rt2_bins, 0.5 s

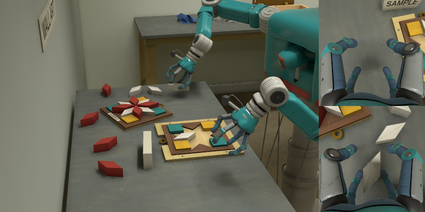R 475 -355 69, 57 -10 -82, -69 -59 -41, 64, tips 0 -45 123, 45 0 123, 0 33 122, -33 0 122. L 596 311 136, 58 -27 -77, 20 -87 46, 75, tips 0 45 123, 44 0 123, 0 -44 123, -44 0 123. Base. Camera 1152 1270 759, -31 -85 -42, -94 35 -2

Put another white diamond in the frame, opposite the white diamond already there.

0 139 221 138 127 127 174 154 128 128 128 128 128 128 128 128 128 128 128 128 128 128 128 128 128 128 101 128 128 128 128 128 128 128 128 128 128 128 128 128 128 128
